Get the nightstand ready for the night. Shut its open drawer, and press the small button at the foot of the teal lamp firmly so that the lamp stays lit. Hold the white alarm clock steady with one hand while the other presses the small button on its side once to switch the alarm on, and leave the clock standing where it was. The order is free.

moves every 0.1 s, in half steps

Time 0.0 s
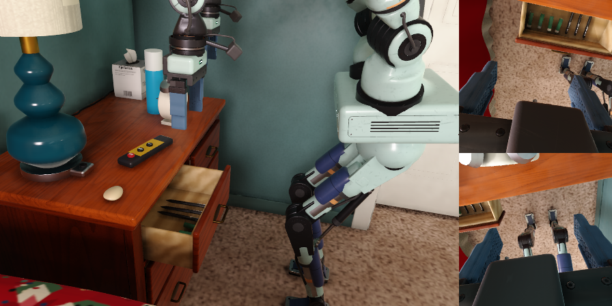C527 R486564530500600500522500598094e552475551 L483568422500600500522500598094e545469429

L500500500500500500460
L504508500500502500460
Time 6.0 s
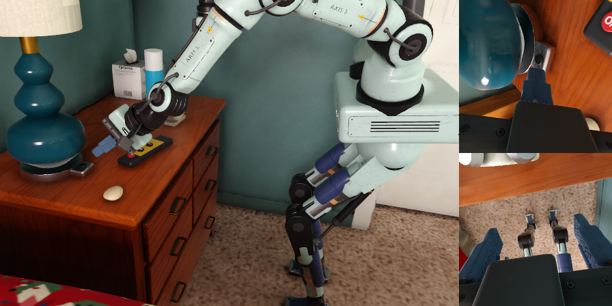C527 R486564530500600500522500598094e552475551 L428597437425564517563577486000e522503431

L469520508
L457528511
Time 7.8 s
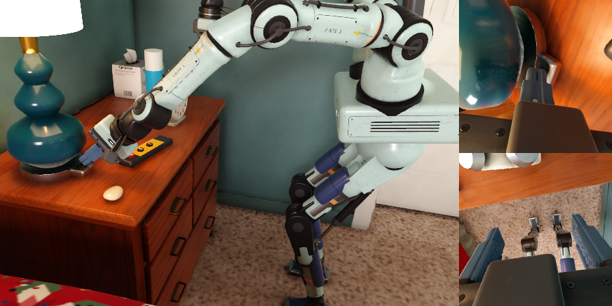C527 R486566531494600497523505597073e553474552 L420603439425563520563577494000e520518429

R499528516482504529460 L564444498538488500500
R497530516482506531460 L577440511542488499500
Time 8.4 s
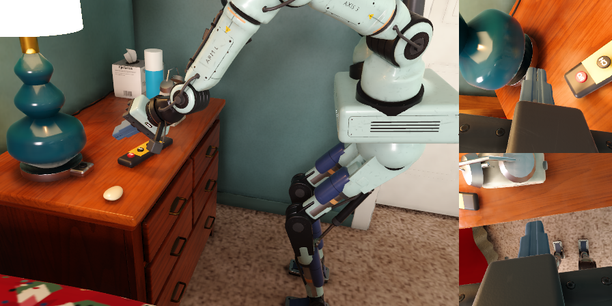C527 R485573535465592482524527593000e559470562 L439589449422553533562572532000e528498422

R497528518484508533500 L562454596544486501500
R497528518484508533500 L560456598542486501500
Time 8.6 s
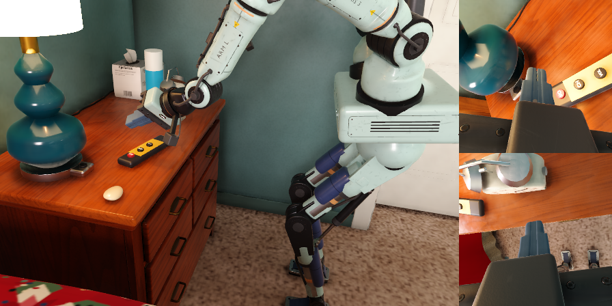C527 R485576537456587479523534591000e560471564 L444585457420548536560567544000e529493424

R497526518484508533500 L558456598542486501500
R497526518484510533500 L556458600542484499540
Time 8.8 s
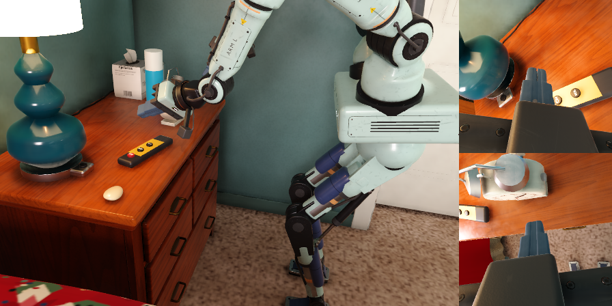C527 R485578538447581476522541589000e560472567 L449581466418544538558561554000e530491425

R497526518484510533500 L552464602544484499540
R497526520486510533500 L547470607544484499540
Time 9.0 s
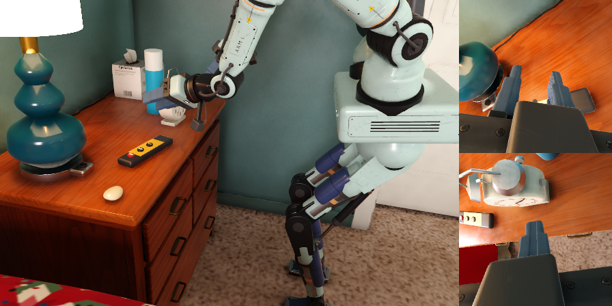C527 R484581540438574474520547586000e559474570 L454577475417539539555552565040e530489427

R499526520486510533500 L543474607542484501540
R499526520486510533500 L543476611540484501540
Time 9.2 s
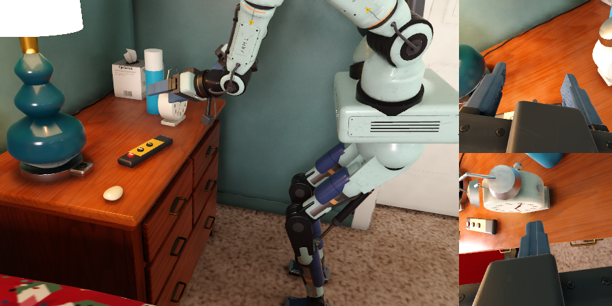C527 R484583542431567473518552583000e558477572 L458575485415533540552543574082e528489430

R499526520488512533500 L543476611540482501521
R499524522488512533500 L543478611542482501500e469538542
